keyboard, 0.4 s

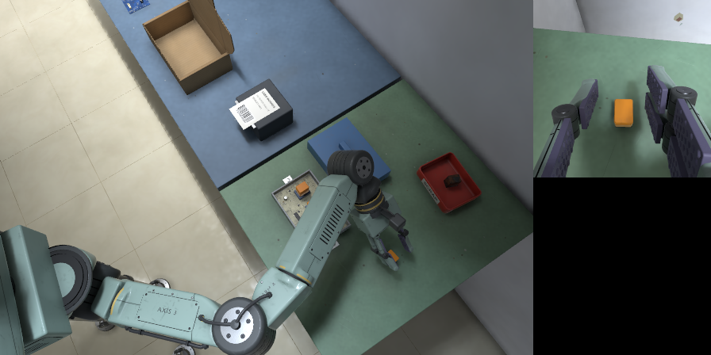R 222 903 164, 46 69 -57, -78 0 -63, 44. Base. Camera 992, -7 93 36, 100 8 0

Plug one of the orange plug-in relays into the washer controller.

> f1 s1
